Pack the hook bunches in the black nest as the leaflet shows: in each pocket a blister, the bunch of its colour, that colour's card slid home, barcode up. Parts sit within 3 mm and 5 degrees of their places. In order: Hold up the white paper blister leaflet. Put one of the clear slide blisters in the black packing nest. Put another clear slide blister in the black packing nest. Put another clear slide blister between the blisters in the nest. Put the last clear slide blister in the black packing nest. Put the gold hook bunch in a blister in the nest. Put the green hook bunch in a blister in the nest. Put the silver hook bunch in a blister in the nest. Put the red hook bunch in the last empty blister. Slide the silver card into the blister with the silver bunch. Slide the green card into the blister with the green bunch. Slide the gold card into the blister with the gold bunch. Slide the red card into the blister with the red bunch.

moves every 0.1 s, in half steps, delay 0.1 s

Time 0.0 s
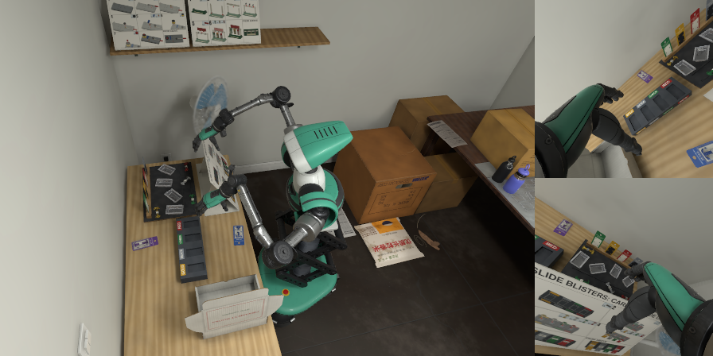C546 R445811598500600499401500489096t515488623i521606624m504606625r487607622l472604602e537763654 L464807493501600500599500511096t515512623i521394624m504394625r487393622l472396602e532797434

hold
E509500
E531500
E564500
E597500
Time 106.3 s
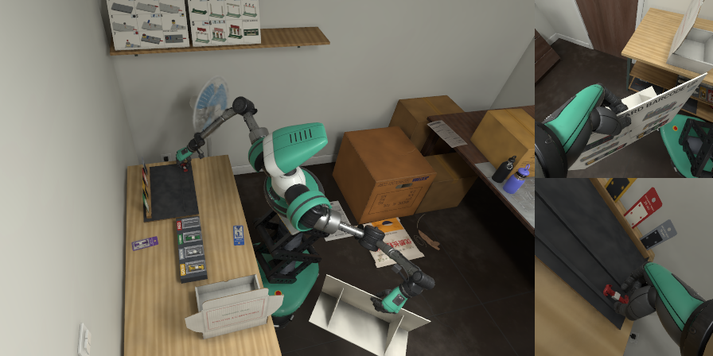C546 R401883638492598516408499460016t514525625i515568626m507544574r490540566l479539560e489781652 L632834412472583548553472580000t515460624i521448626m504448625r487450621l473452609e641825478

R500518504t502507500i501494500
Ri500494500
Rt502507500i500494500
Rt502507500i500494500
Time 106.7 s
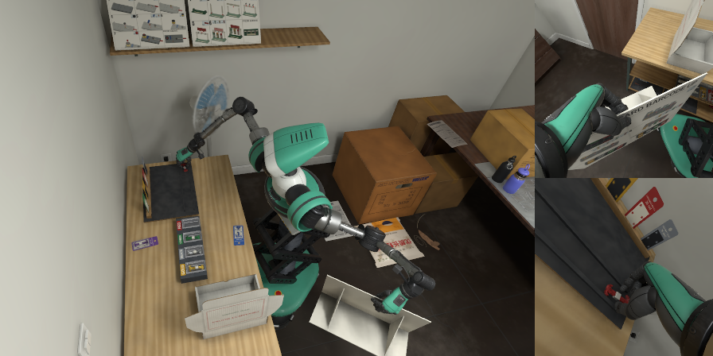C546 R402883638493598517408501460012t513527625i515563626m507544574r490540566l479539560e489781652 L633834411472583548553472580000t515460624i521448626m504448625r487450621l473452609e641825478

Rt502508500i501494500
Rt503509499i501493500
Rt503511499i501494500
Rt503512498i501494499
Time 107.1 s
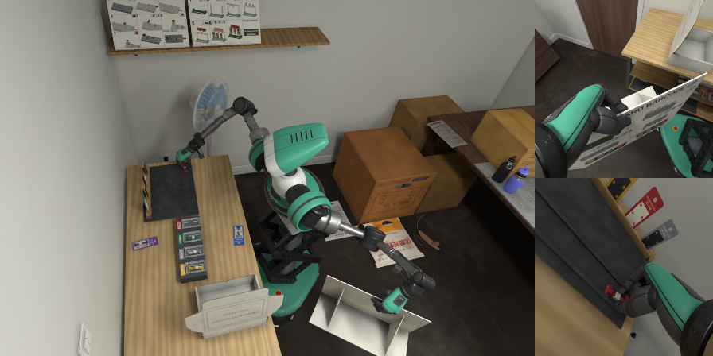C546 R402883638494598517408501461007t513528626i516556626m507544574r490540566l479539560e489781652 L633834411472583548553472580000t515460624i521448626m504448625r487450621l473452609e641825478

Ri500499499
Rt502513498
hold
hold
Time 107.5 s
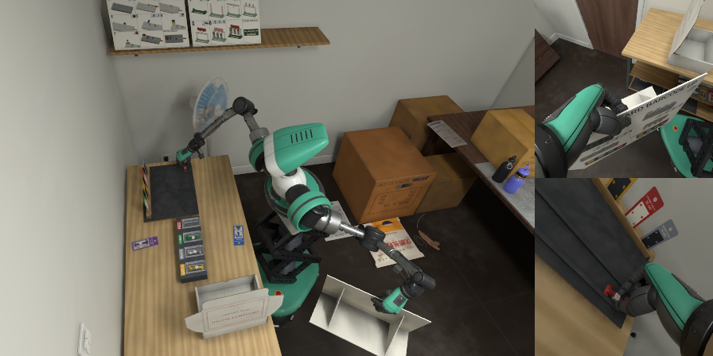C546 R402883638494598517408501461005t512529626i516554626m507544574r490540566l479539560e489781652 L633834411472583548553472580000t515460624i521448626m504448625r487450621l473452609e641825478

R496508504t503513499
R496496504t503509498
R496486502t503503499i500501500
R500480502t501495499i499506500
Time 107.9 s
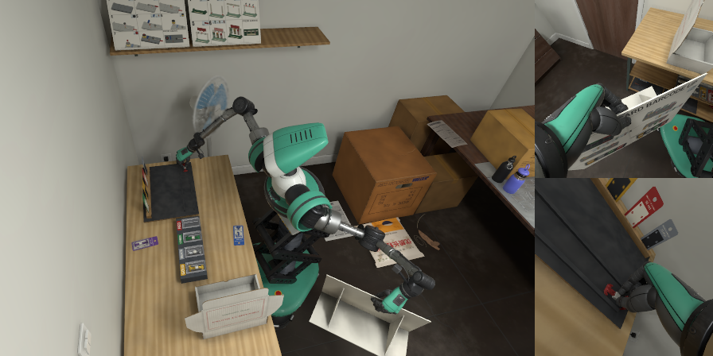C546 R402882638494598517408501460000t513538625i516555626m507544574r490540566l479539560e489781652 L632834412472583548553472580000t515460624i521448626m504448625r487450621l473452609e641825478

R502484500t500491500i499509500
Rt500492500i499508500
hold
hold
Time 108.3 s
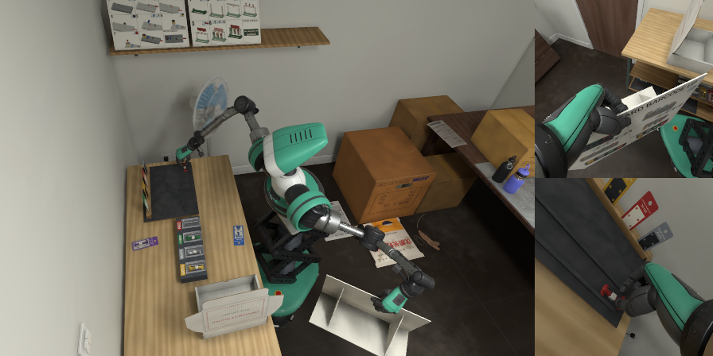C546 R402879638493598516408500460006t515532624i515562625m507544574r490540566l479539560e491780653 L633834412472583548553472580000t515460624i521448626m504448625r487450621l473452609e641825478

hold
hold
hold
R494508502498506502500
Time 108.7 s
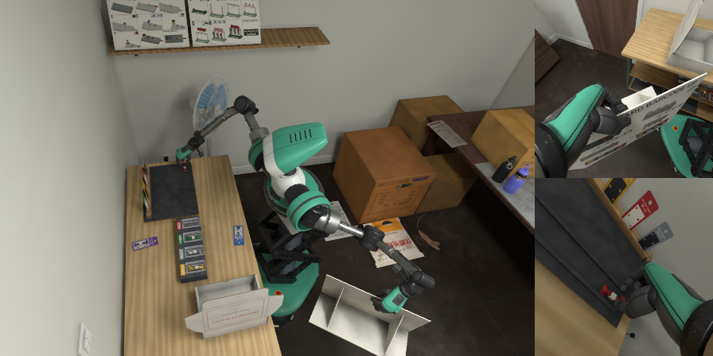C546 R402880638493598516408500460009t515530624i515564626m507544574r490540566l479539560e491780653 L632833412472583548553472580000t515460624i521448626m504448625r487450621l473452609e641825478

R490516502496510502500e471492483
R494518500496508502500e473492483
R498514500e484498491
R500508500500500500500e492502496
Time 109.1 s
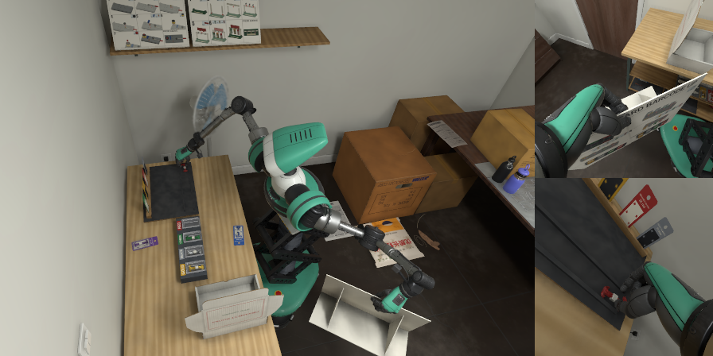C546 R400882638493599514406499465009t515530624i515564626m507544574r490540566l479539560e487778650 L632833412472583548553472580000t515460624i521448626m504448625r487450621l473452609e641825478

Rt500501500i500499500
R498506502t501506499i501495499m500500499r500500499l500500499
Rt501508498i501492498m500500497r500500497l500500497 Lt502474488m500501500l499500500
R498506500l501500497
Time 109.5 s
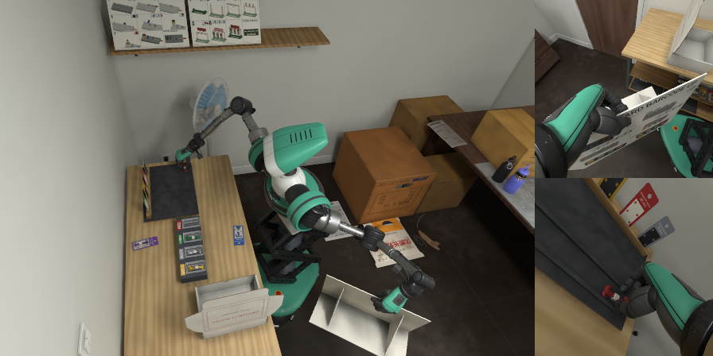C546 R400883638493599515406498465007t514531624i515562625m507544574r490540566l478539560e486778650 L632834412472583548553472580000t515460624i521448626m504448625r487450621l473452609e641825478

R498506500t501505499m500500497r500500497
R498506500t501497501i500503501m499500502r500500503l500500502
R500510502t501501500i500499500m499499502r500500502l500500502
R500512502t501503499i500497499m500500498r500501499l500500499
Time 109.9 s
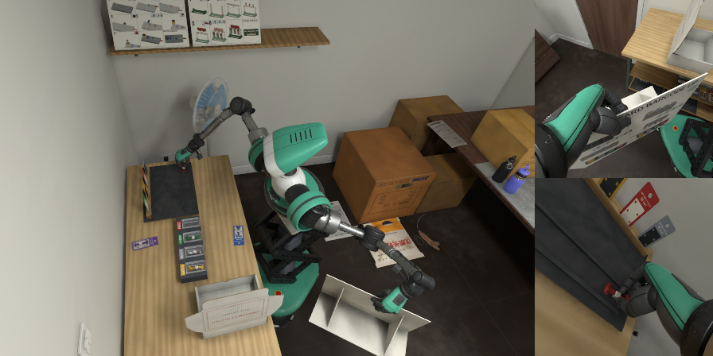C546 R400884638493599515406498465001t514535623i516558624m507544571r490540563l479539557e486779650 L632834412472583548553472580000t515460624i521448626m504447625r487450621l472452609e641825478

R498510502t501504499i500496499m500500497r500500497e498506502
Rt500503500i500498500m500500497r500500497e502506504 Lm500502499l501501500
Rt500502500i500501501m500500498r500501498l500501498
Rr500501499l500501499
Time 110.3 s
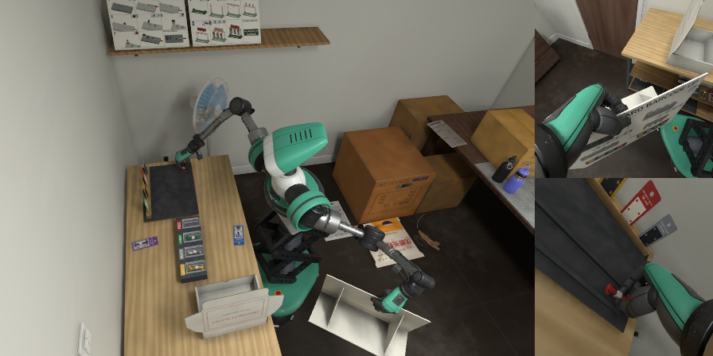C546 R400885638493599515406498465003t515533624i516558624m506544570r490540563l479539556e485780650 L632833412472583548553472580000t515460624i521448626m504447625r487450621l472452609e641825478

Rt500504499i500499499m500499500
Rt501507498i501495498m500500499r500500499
Rt501508498m500500497r500501497l501500498
Rt501509498i501494499l501501498
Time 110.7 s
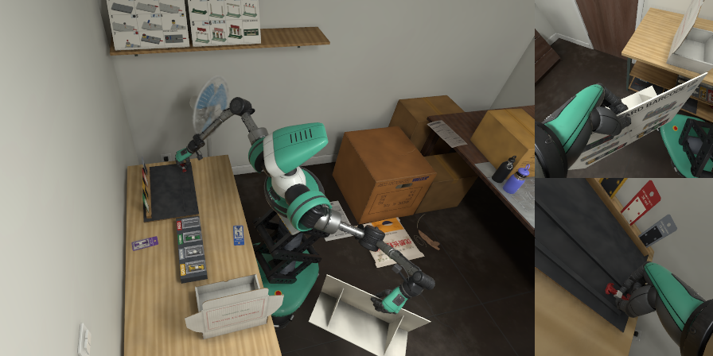C546 R400885638493599515406498465003t515533624i516559625m506544569r490541561l478540555e485780650 L632834412472583548553472580000t515460624i521448626m504448625r487450621l473453609e641825478

Rt501508498i501494498m500500497r500501497l500501498
Rm500500497r500501498l500501498
hold
R500502500
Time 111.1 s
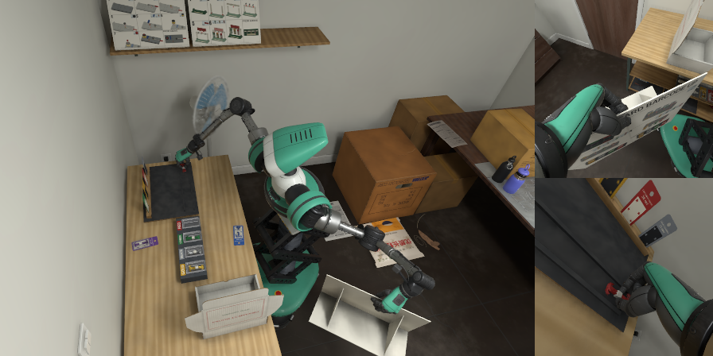C546 R400885638493599515406498465002t515534624i516558625m506544566r490542558l478541553e485780650 L632834412472583548553472580000t515460624i521448626m504448625r487450621l473453609e641825478

R500482496500498500500m500501499r499501499l500500499
R502462488500494500500
R510454460500484500500t500505499i500496499
R519460429500474500500t500503499i500498499m500500502r500499501l501499501e522486505
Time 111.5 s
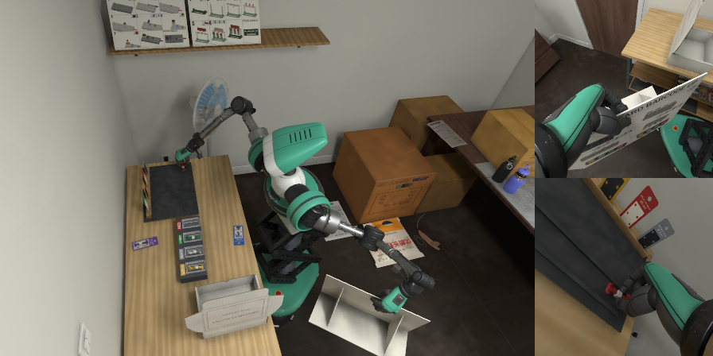C546 R400881637493599515407499463003t515534624i516559625m506545563r490543557l478542551e488778651 L632833412472583548553472580000t515460624i521448626m504448625r487450621l473453609e641825478

R524468405500466500500m500499503r500499502l501499502e514490503
R527476391500460498500i501496499m500499503r500499503l501499503e510502506
R529480383500456498500t501504499
R529482383498454498500t501505499i501494499
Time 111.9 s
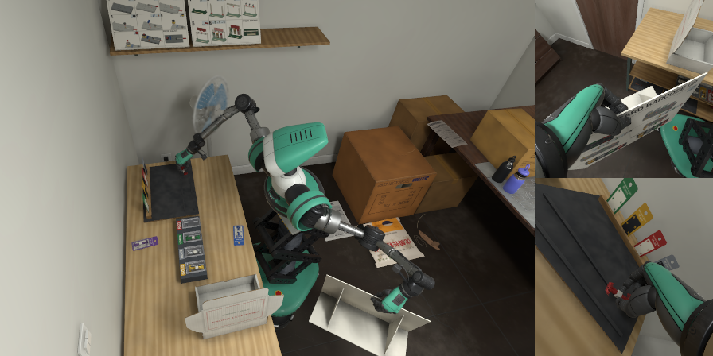C546 R405873618489599513419499442003t515534624i516560625m507544566r490542558l479541553e492776652 L632834412472583548553472580000t515460624i521448626m504448625r487450621l473453609e641825478

R529482383498454500500t501506498m500500499r500500499l500501499
R529482383498452500500t501507498i501493498m500501498r500500498l500501498
R529482383500452498500t500506498i500494498
R529482383500452498500t500505499
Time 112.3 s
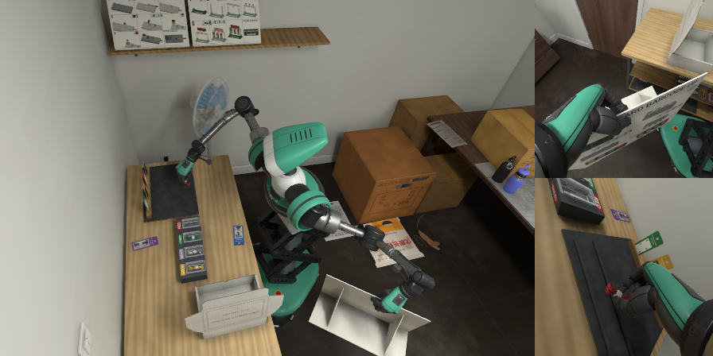C546 R411870596486599509440499420002t515534624i516559625m507544566r490542559l478541554e490783654 L632834412472583548553472580000t515460624i521448626m504448625r487450621l473453609e641825478

R529482383498452498500t500502499i500497499m500500501
R529482383498452498500m500499502r500500501l501499501
R527482385498452500500t501503499r500500502l501499502
R527482387498456500500m500499502
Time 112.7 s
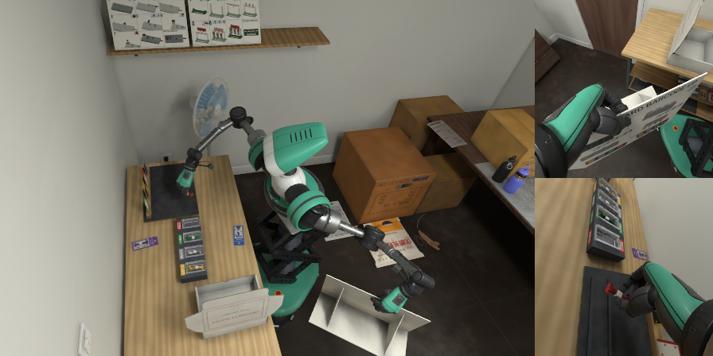C546 R419865566484599504477500403003t514533624i516559625m507544566r490542558l478541552e481804653 L632834412472583548553472580000t515460624i521448626m504448625r487450621l473453609e641825478

R527484387500458500500
R527486387500460500500
R526492399500466498500
R521500417500474500500t500504499r500499501
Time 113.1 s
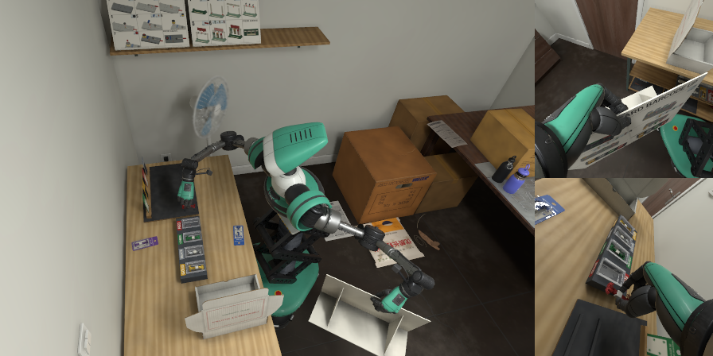C546 R425862542484599498510500400003t515533624i516559625m507543567r490542560l479540554e469832637 L632833412472583548553472580000t515460624i521448626m504448625r487450621l473453609e641825478

R516510441500484500500t500505499i500496499r500499500
R511518464498492500500i501495499m500501499r500500499
R505514484498496500500l500501499
R500504496t501503500i501496499
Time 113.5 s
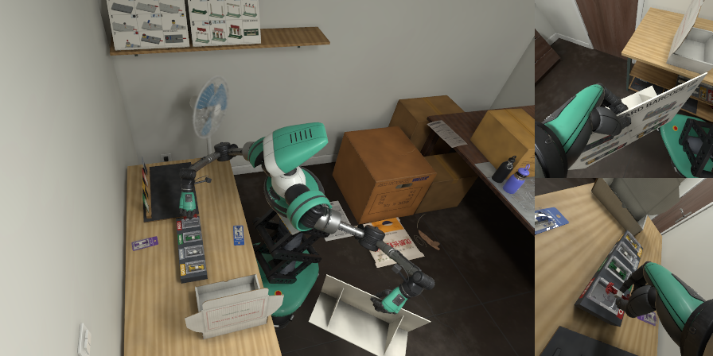C546 R429864528485599496524500403002t515534624i516559625m507544567r490541560l479540554e464839624 L632834412472583548553472580000t515460624i521448626m504448625r487450621l473453609e641825478

Ri500497499m500500501l500500501
Rr500500501
Rt500504499 Lt501474488i498520490l502501499
hold
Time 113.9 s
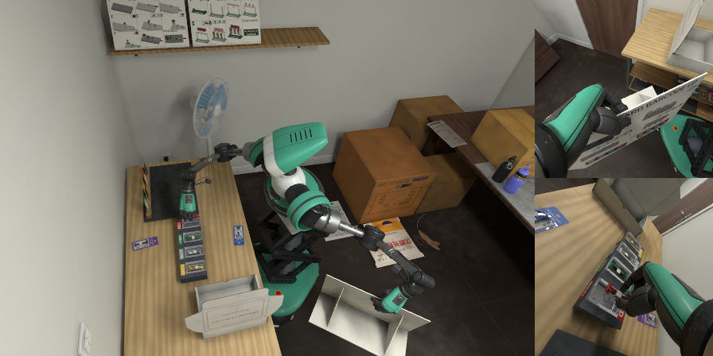C546 R429864527485599496524500403003t515533624i516559625m507544567r490542559l478540554e464839624 L632834412472583548553472580000t515460624i521448626m504448625r487450621l473453609e641825478

hold
Li497518491l500501499
hold
hold
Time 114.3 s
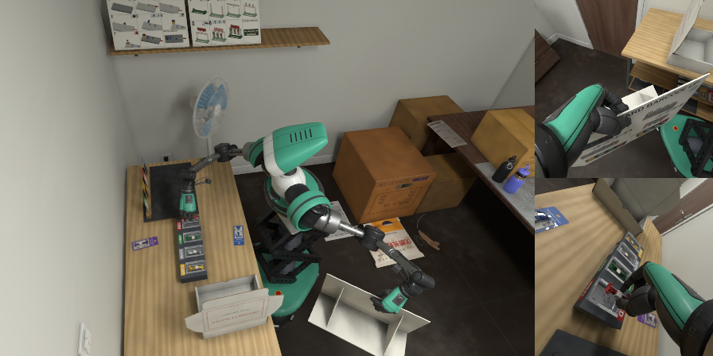C546 R429864527485599496524500403003t515534624i516560625m507544567r490542560l478540555e464839624 L632834412472583548553472580000t515461624i522448626m504448625r487450621l474452608e641825478

hold
hold
R502512500
R502524500502500500500
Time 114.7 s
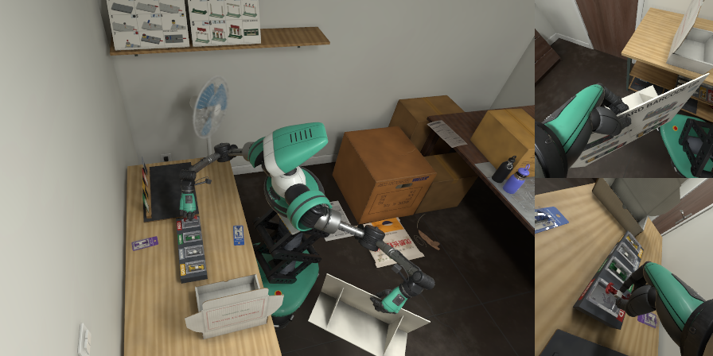C546 R429864527485599496524500403003t515534624i516560625m507544567r490542560l478540555e464839624 L632834412472583548553472580000t515461624i522448626m504448625r487450621l473452608e641825478

R502530502
R502530502
R500526500
R500520500
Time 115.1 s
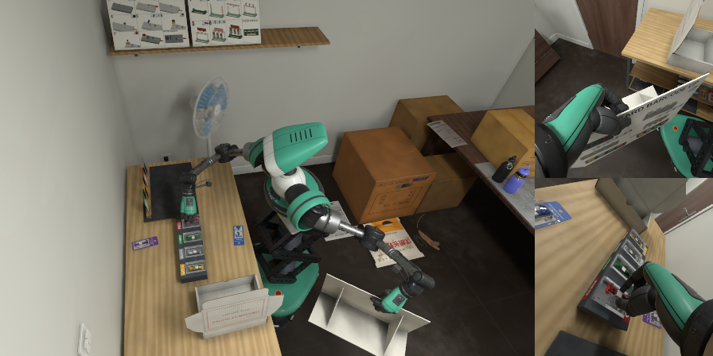C546 R430870527485599497524501403003t514534624i516560625m507544567r490542560l478540555e465841624 L632834412472583548553472580000t515461624i522448626m504448625r487450621l473453608e641825478

R500514500
R500508502t500502499
Rt500501500i500499500
Rt500499500i500501500
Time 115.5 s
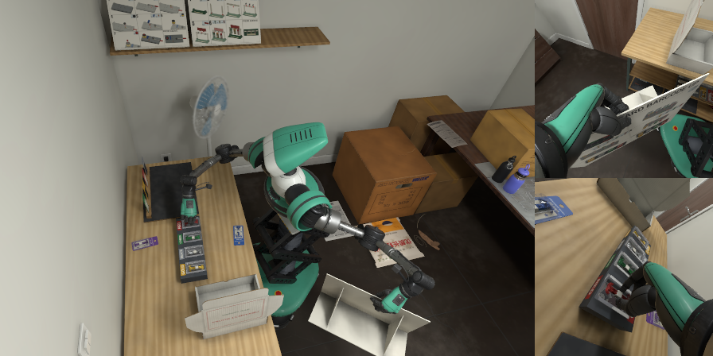C546 R430874527485599497524501403003t514534624i516559625m507544567r490542560l478540555e466841624 L632834412472583548553472580000t515461624i522448626m504448625r487450621l473453608e641825478

Rt500499500i500502500
Rt500498500i500502500
hold
Rm500500502r500499501l500500501
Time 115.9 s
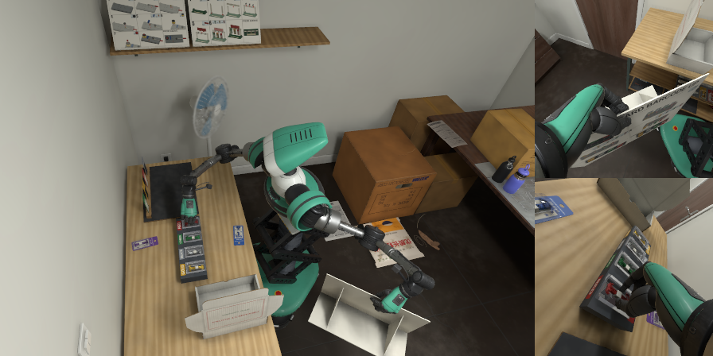C546 R430874527485599497524501403005t514532624i516561625m507544568r490542560l478540555e466841624 L632834412472583548553472580000t515461624i522448626m504448625r487450621l473453608e641825478

Rr500500502l500499502
Rt501500500m500500502r500500502l501499503
Rm500500502r500500502
Rr500500502l500500502
R498496500500502500500m499500502r500500502l500500502
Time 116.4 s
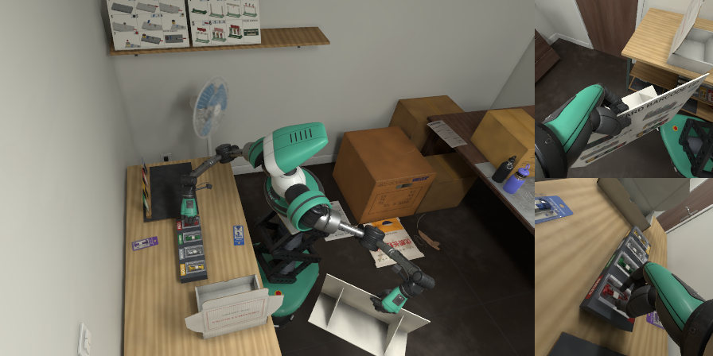C546 R430874527485599497524501403007t515531624i516562626m507544570r490541563l479539558e466841624 L632834412472583548553472580000t515461624i522448626m504448625r487450621l473453608e641825478

R496476504500504500500m499500502 Lt502474488i497519491m500503499r502505498l501500500
R490454512500506500500m500500502r500499501
R471450535500516502500m500500502r500499501
R447458562500528502500 Li498521490m501503498l499499501
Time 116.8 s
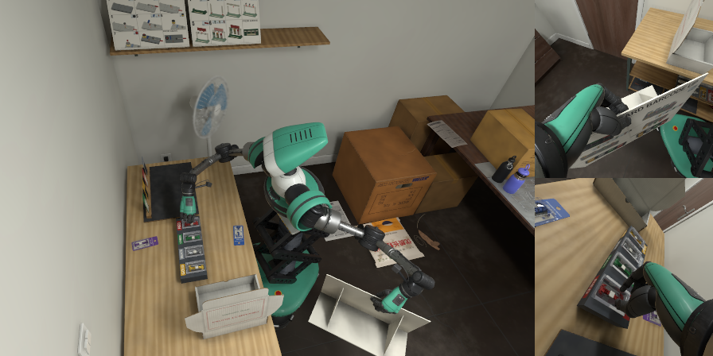C546 R428868528484599497522500402007t515531624i516562626m506544572r490541565l479539559e465840625 L632834412472583548553472580000t515461624i521448626m503448625r488451622l474452608e641825478

R430466583498536504500m500500501r500499501
R422472595498540504500t500498500i499503500r500500501e520454557
R418474597500544504500t500496500i499505500
R418474597500548504500t500496500
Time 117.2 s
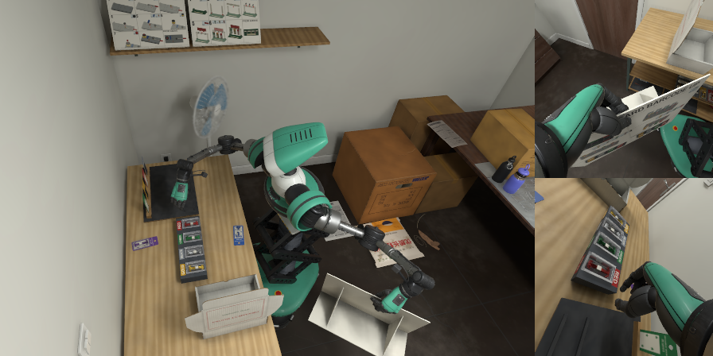C546 R414861545482598500496499400007t515531624i516563626m506544574r490540566l479539560e468832635 L632834412472583548553472580000t515461624i522449626m504448625r488450622l473451609e641825478

R418476595500550504500
R418476597500550506500
R418478597500550506500
R416476597502550506500
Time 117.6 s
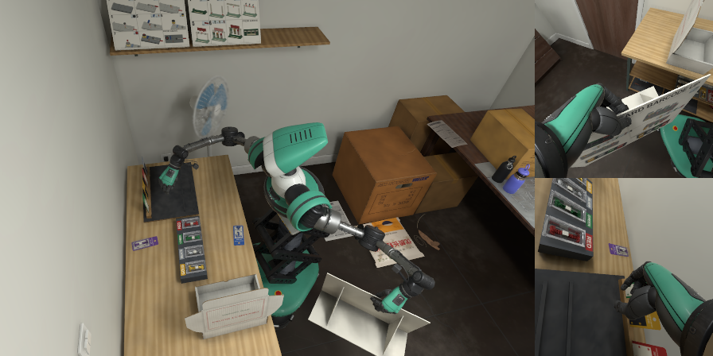C546 R396855566480598506460498408013t515527624i515567626m506544574r490540566l479539560e472824643 L632834412472583548553472580000t515461624i522449626m504448625r488450622l473451609e641825478

R416476597502550504500
R416476595500550504500
R416476595500550506500
R418476597502548506500
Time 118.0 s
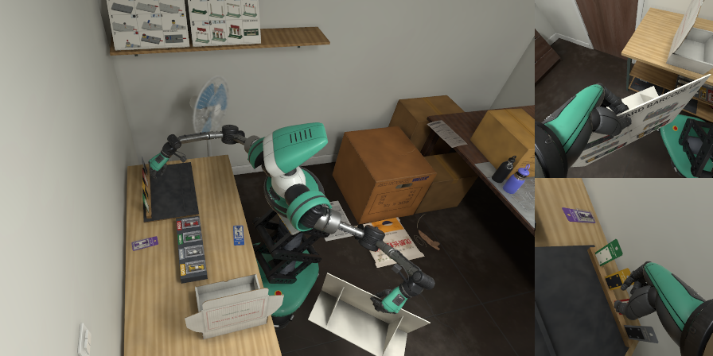C546 R377850587482597513429496429013t515527624i515567626m506544574r490540566l479539560e471822643 L632834412472583548553472580000t515461624i522449626m504448625r488450622l473451609e641825478

R418478595502546506500
R418480591502544504500
R427486581502536504500
R439496570502528504500
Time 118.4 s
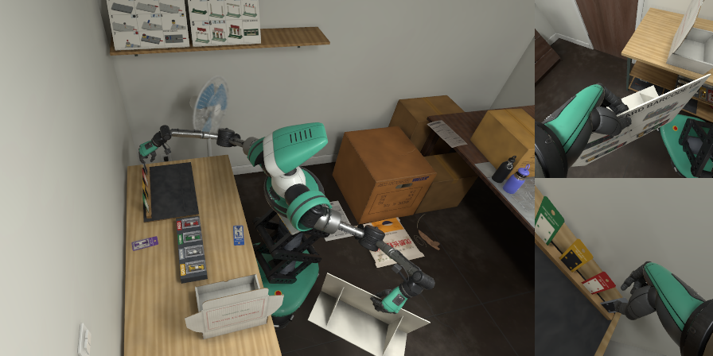C546 R359845608485597519409494458013t515527624i515567626m506544574r490540566l479539560e464823635 L632834412472583548553472580000t515461624i522449626m504448625r488450622l473451609e641825478

R456508550502518504500
R471516531502510502500
R483514515 Lt503473488i497520490l500501500
hold
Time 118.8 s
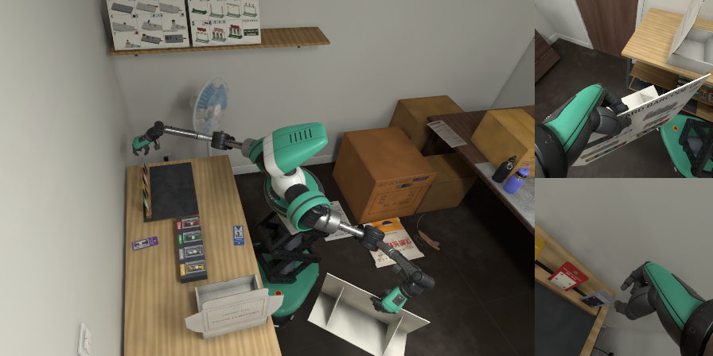C546 R349846620487597521404493473013t515527624i515567626m506544574r490540566l479539560e459822628 L632834412472583548553472580000t515461624i522449626m504448625r488450622l473451609e641825478

R500500498502500502500
hold
R500500500
hold
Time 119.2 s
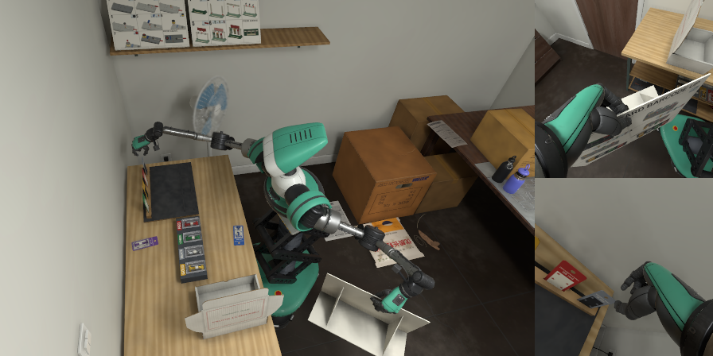C546 R349847620486597522404492473013t515527624i515567626m506544574r490540566l479539560e459822628 L632834412472583548553472580000t515461624i522449626m504448625r488450622l472452609e641825478

hold
R498514498500500496500
R496528496502500492500
R498534496
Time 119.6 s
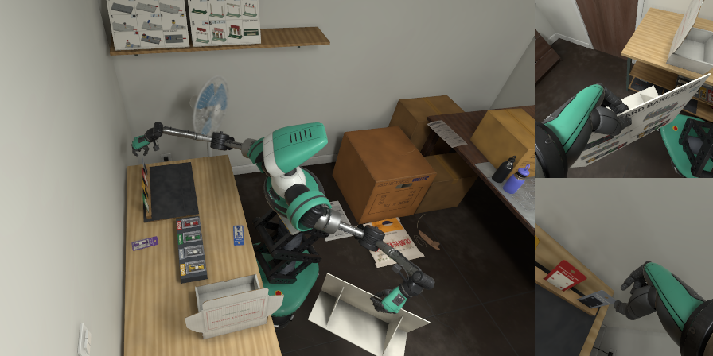C546 R348848620487597522404493473013t515527624i515567626m506544574r490540566l479539560e458822627 L632834412472583548553472580000t515461624i522449626m504448625r488451622l472452609e641825478

R500534498500500498500
R500530502
R500526502
R500518500
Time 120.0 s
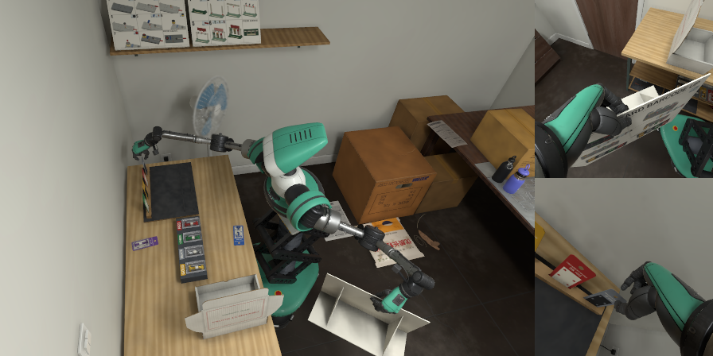C546 R348855620490597522404496473013t515527624i515567626m506544574r490540566l479539560e458824625 L632834412472583548553472580000t515461624i522449626m504448625r488451622l472452609e641825478

R500512500
hold
hold
Rt500503500i500496500 Lm500502499l501501499
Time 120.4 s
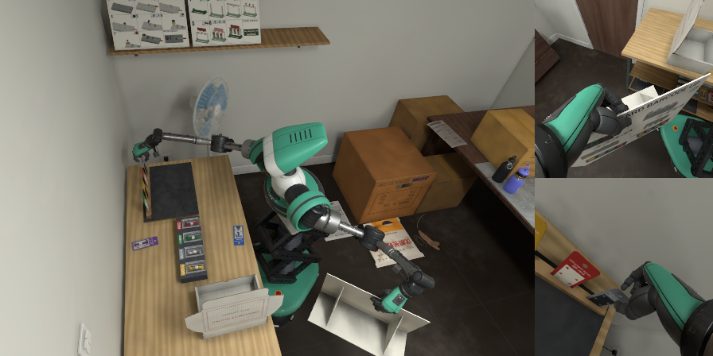C546 R348858620490597522404496473013t515527624i515567626m506544574r490540566l479539560e458825625 L632834412472583548553472580000t515461624i522449626m504448625r488450622l472452609e641825478

Rt500506500i500494500
hold
Rt500505500i501494500
Rt500504500i501494500
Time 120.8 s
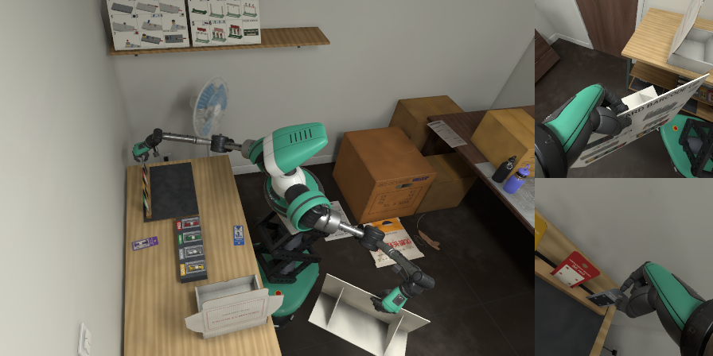C546 R348858620489597522404496473006t515532624i515562626m506544574r490540566l479539560e458825625 L632834412472583548553472580000t515461624i522449626m504448625r488451622l473452609e641825478

Rt500504500i501494500
Rt500504500i501494500
Rt500505500i501494500
Rt500505500
